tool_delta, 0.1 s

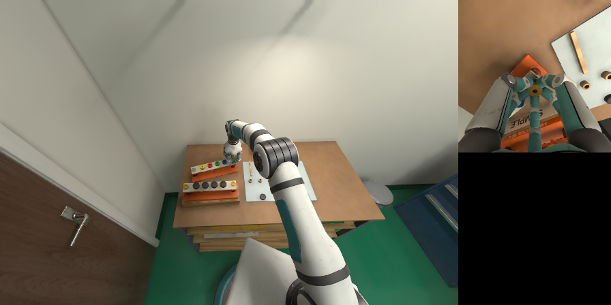R 24 790 623, 0 100 0, 10 0 -99, 21, tips 0 -18 146, 18 -5 146, 12 15 146, -10 15 146, -16 -5 146. Base. Camera 1738, 0 76 65, 100 0 0

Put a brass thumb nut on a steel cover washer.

R500501500500500511486t501511494i486505492m489489492r511487491l513503493
